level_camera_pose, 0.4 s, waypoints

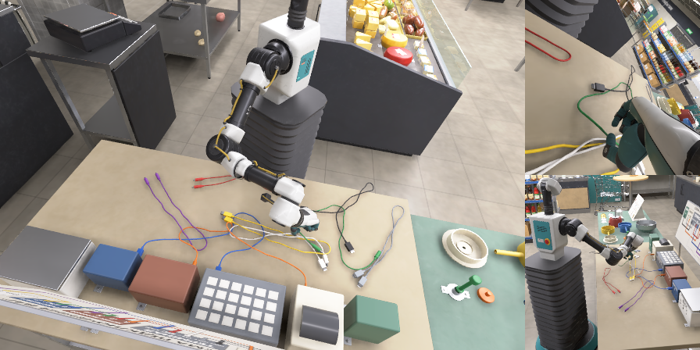R 199 880 512, 11 99 -13, 74 0 67, 5, tips 18 32 107, 18 61 108, 7 43 74, -10 40 66, -21 39 59. Base. Camera 910, 5 75 66, 100 -7 0
R550720378511599487574500567005t500500500i500500500m500500500r500500500l500500500 B500500500

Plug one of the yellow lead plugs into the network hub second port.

R549725376512598487574500567004m500501500l500500499
